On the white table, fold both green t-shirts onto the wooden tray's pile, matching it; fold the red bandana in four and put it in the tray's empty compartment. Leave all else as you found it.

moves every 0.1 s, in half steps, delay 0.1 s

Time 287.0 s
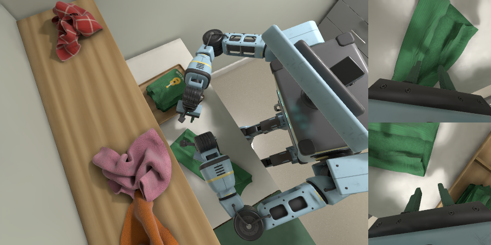C570 R508744343491599488403494525042e540694421 L524744298500600501535499594042e559691229

R504500506491528500500 L476500495498466499500
R503502504491526500500 L476498495500466500500
R501502503494524499500 L475498497500466500500
R500500500494522499500 L475500497501466498500
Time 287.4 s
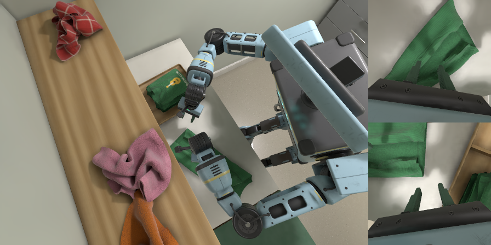C570 R509744344487598484411496545042e543696425 L518744297500600500510500599042e558692231

R500500500494520499500 L473502496501466498500
R501502498496516500500 L472502498501464498500
R503502495497512501500 L471500502501464498500
R502502490498508499500 L471500506501466498500
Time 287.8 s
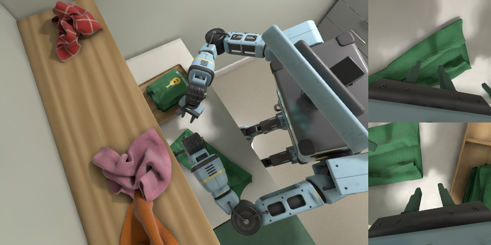C570 R509744344485597482418498557042e544697426 L512744297501600500484500599042e557692234

R503502488498506499500 L470500508501466498500
R502502486498506499500 L467502509501466498500
R504502482 L466502511501466498500
R505502480 L465502514502466496500
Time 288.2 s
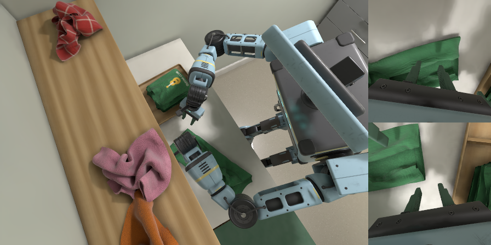C570 R510745341485597482421499561042e543698424 L506744299502600502459500591042e555692239

R506502478500502500500 L464502516502466496500
R504502478 L463502518501466498500
R504502473 L462502520501466498500
R503502470499502497500 L461504522502466496500
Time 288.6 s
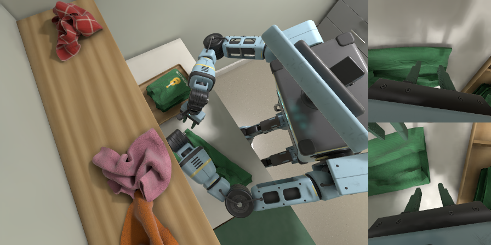C570 R511745336484597482421499562042e542700420 L498745302504600503437500578042e553691247

R502502472 L466504520501470498500
R501502478500502500500 L475502515500478500500
R501500487 L485502508500486500500
R500500496
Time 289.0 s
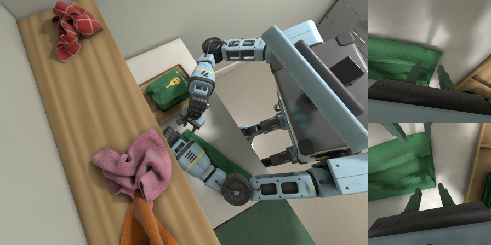C570 R511745331485597482422500563042e540700415 L491745306505600505423500564042e551690256

hold
hold
hold
R502512496 L498512499
R503524493 L498524499
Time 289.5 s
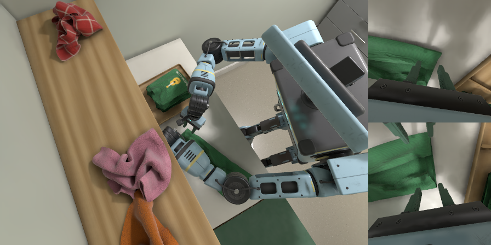C570 R511745331485597482422500563042e540701415 L491745306504600505422500563042e551690257

R503534488498500499500 L497538501
R503538488 L499542502502500501500
R502536490 L499536502
R502524492 L499524502
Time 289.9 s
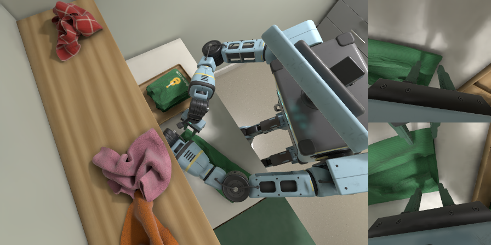C570 R512752329485597481422500563042e541704413 L491752306504600505422500563042e551693259

R502512496 L499514502
hold
hold
hold
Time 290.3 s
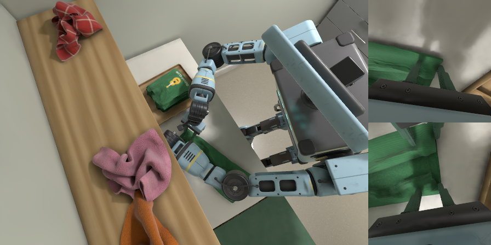C570 R512755328485597481422500563042e541705412 L490756306504600506422500563042e552694260

R498500499
R498504499 L500504500
R499506497 L500508500
R499508497 L502508501
R499508497 L500508500
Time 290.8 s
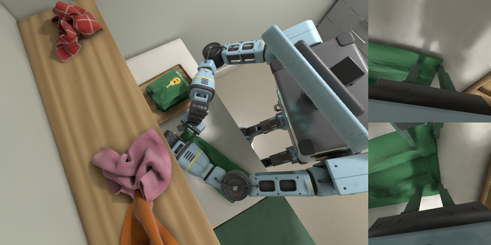C570 R512756328485597481422500563042e542706412 L490756306504600506422500563042e552694260

R500508500 L500508500
R500508500 L500508500
R498508499 L500508500
R499506497
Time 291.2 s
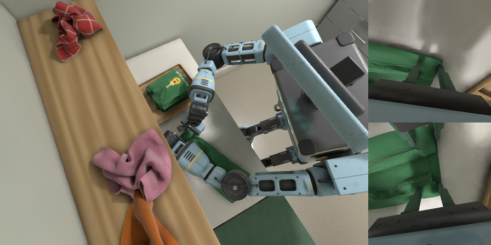C570 R512757327485597481422500563042e542706412 L490758306504600506422500563042e552695261

L500508500
hold
hold
hold
R498506499
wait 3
R500508500
hold
hold
R498508499500500500491 L500508500500500500491
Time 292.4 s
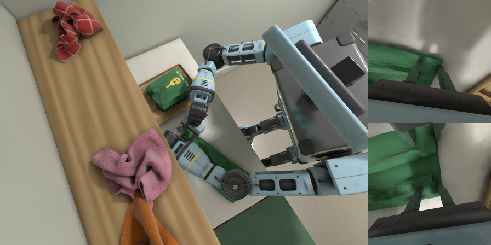C570 R511758327485597481422500563042e542707411 L490758306504600505422500563042e552695261

hold
R499508502500502500491
L499508502502500501491
R499508502502500501491
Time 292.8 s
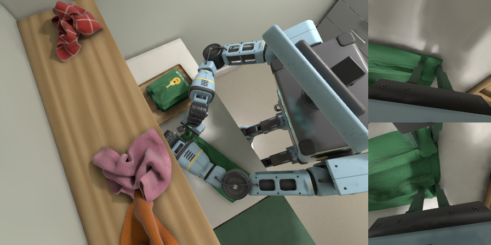C570 R511758326485597480422501563028e542707411 L491758306504600505422500563033e552695261

L499508502502500501491
R499510502501500498491
L500508500500500500493
R498508504500500500495
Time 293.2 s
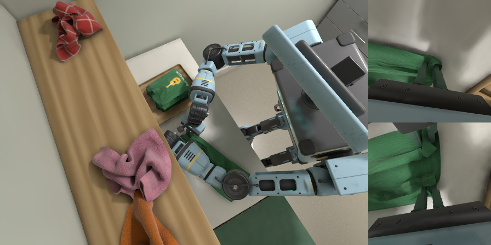C570 R511758326485597480422501563012e542707411 L491758306504600505422500563016e552695261

R499508502502500501500 L497508501500500500496
R499510502503500499497
L500508500502500501497
hold
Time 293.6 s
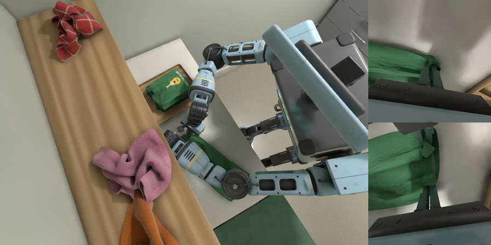C570 R511758327484597481422500563005e542707411 L491758306504600505423500563006e552695261

hold
R499508502500500500497
hold
hold
